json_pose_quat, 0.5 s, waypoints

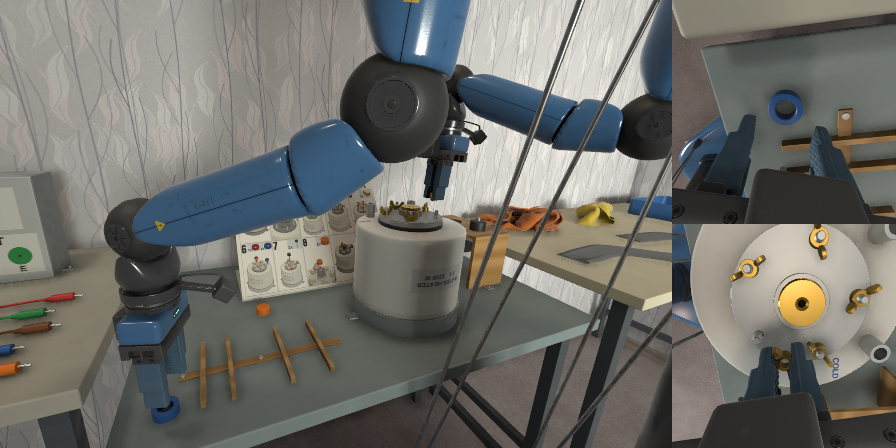R 375 -52 279, -1 10 -99, 99 12 0, 14. L 254 482 58, 1 -1 -100, 96 -30 1, 50. Base. Camera -169 406 394, 89 -37 -27, -38 -93 2
{"right": {"position": [0.375, -0.052, 0.279], "rotation": [0.037, -0.663, -0.747, -0.036], "gripper": 0.014}, "left": {"position": [0.254, 0.482, 0.058], "rotation": [0.004, 0.805, 0.593, 0.001], "gripper": 0.050}, "base": [0.000, 0.000, 0.000]}

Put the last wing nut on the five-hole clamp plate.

{"right": {"position": [0.349, -0.041, 0.269], "rotation": [0.047, -0.616, -0.785, -0.036], "gripper": 0.007}, "left": {"position": [0.253, 0.483, 0.055], "rotation": [0.001, 0.804, 0.595, 0.002]}}
